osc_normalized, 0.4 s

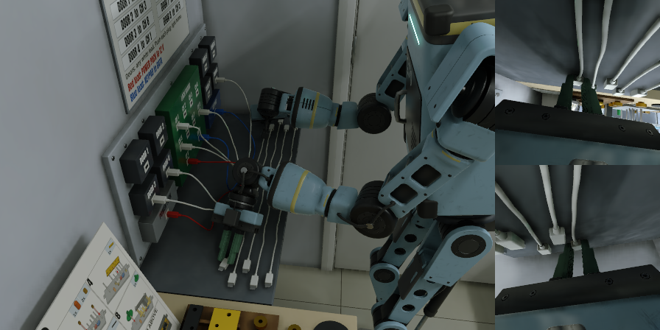R 479 -399 817, 18 -69 -70, 97 25 0, 15. L 482 244 816, 18 68 -71, -96 27 0, 15. Base. Camera 264 961 1630, 17 -79 -59, -98 -17 -5

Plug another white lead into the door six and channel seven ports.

[0.003, 0.014, 0.053, -0.001, 0.001, 0.027, 1.00, -0.006, -0.023, 0.058, 0.000, 0.000, -0.040, 1.00, 0.000, 0.000, 0.000]
